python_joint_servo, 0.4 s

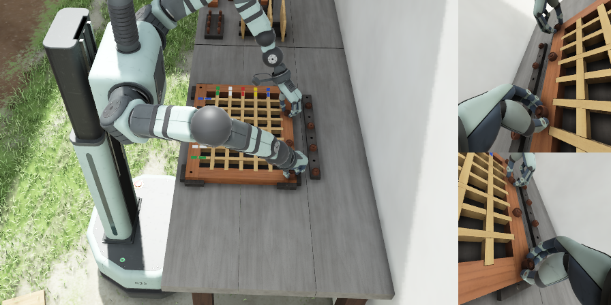R joints 124 29 23 105 4 0 -58, 534 -154 42, -1 1 -100, 76 65 0, 19, tips 13 23 105, 21 55 106, 4 54 105, -8 37 47. L joints 128 8 8 104 -14 3 -42, 534 115 42, -1 -1 -100, -77 64 0, 19, tips 12 -22 104, 20 -55 106, 5 -53 105, -8 -36 47. Torso joints 636. Base. Camera 369 -1045 1160, -2 65 -76, 100 4 1
right.servo_j([2.171, 0.507, 0.407, 1.826, 0.078, -0.006, -1.021])
right.gripper.move(0.019)
right.move_thumb(0.013, 0.023, 0.105)
right.move_index(0.021, 0.055, 0.106)
right.move_middle(0.004, 0.054, 0.105)
right.move_ring(-0.008, 0.037, 0.047)
left.servo_j([2.233, 0.144, 0.141, 1.822, -0.239, 0.057, -0.725])
left.gripper.move(0.019)
left.move_thumb(0.012, -0.022, 0.104)
left.move_index(0.020, -0.055, 0.106)
left.move_middle(0.005, -0.053, 0.105)
left.move_ring(-0.008, -0.036, 0.047)
torso.move(0.636)
base.move(0.000, 0.000, 0.000)

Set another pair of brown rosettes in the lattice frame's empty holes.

right.servo_j([2.179, 0.508, 0.407, 1.831, 0.081, -0.008, -1.018])
right.gripper.move(0.024)
right.move_thumb(0.013, 0.019, 0.104)
right.move_index(0.021, 0.059, 0.106)
right.move_middle(0.004, 0.058, 0.105)
right.move_ring(-0.008, 0.036, 0.047)
left.servo_j([2.241, 0.145, 0.141, 1.823, -0.238, 0.052, -0.723])
left.gripper.move(0.025)
left.move_thumb(0.012, -0.018, 0.104)
left.move_index(0.020, -0.059, 0.105)
left.move_middle(0.005, -0.056, 0.104)
